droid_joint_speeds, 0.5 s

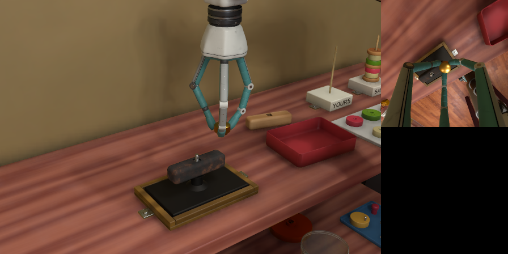R joints 109 23 -87 114 105 -93 -111, 496 30 123, 0 0 -100, -93 -37 0, 26, tips 0 -17 199, 18 10 199, -19 10 199. Torso joints 291. Camera -106 564 526, 71 -54 -45, -61 -79 0

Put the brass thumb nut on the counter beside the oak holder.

[-0.18, 0.31, -0.18, 0.18, -0.26, 0.13, 0.08, 0.94, 0.000, 0.000, 0.000, -0.002, -0.002, 0.000, 0.000, -0.002, 0.000, 0.000]
